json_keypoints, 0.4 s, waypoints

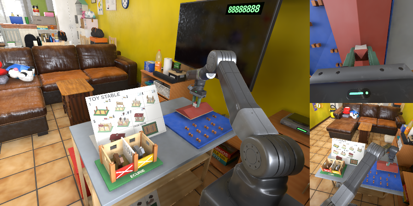R 671 -385 851, 0 0 -100, 100 4 0, 30. Base. Camera -46 508 1383, 73 -53 -44, -57 -82 6
{"arm": {"points": [671.6, -385.3, 971.1, 646.2, -386.5, 851.1, 696.6, -384.4, 851.0]}, "base": [0.0, 0.0, 0.000]}

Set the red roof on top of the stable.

{"arm": {"points": [635.1, -310.6, 1057.7, 624.7, -311.2, 937.7, 644.9, -310.4, 937.7]}, "base": [-0.1, -0.1, 0.000]}
